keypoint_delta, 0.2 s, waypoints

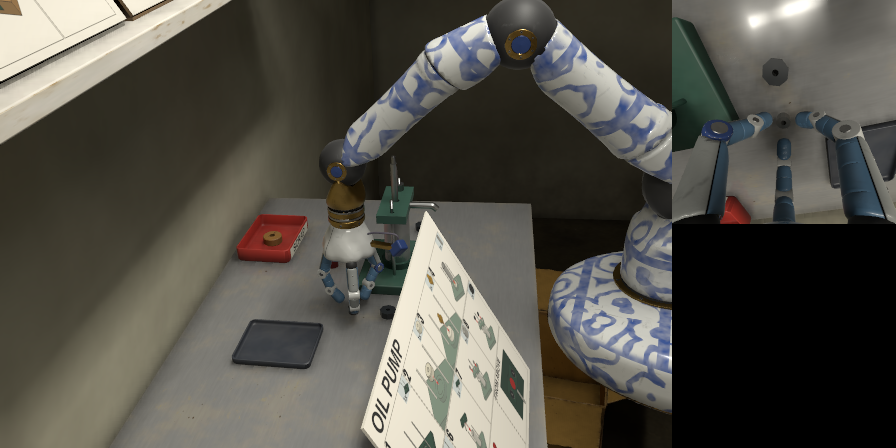R -24 689 1030, 0 100 0, -83 -1 -56, 32, tips 0 -24 146, 21 12 146, -21 12 146. Base. Camera 721, -4 47 88, 100 8 0

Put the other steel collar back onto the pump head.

R500514501486499491513499509t500510500i491495500m509495500 B500500500
